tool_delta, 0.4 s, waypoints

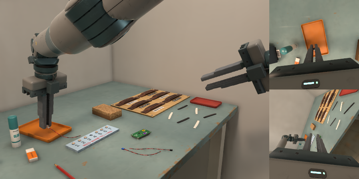R 214 176 686, -71 42 56, 48 88 -5, 20. L -295 326 733, -15 99 9, 56 1 83, 8. Camera 1167, 0 28 96, 100 1 0

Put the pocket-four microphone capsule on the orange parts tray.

R500499500500500500500 L498501504500500499492
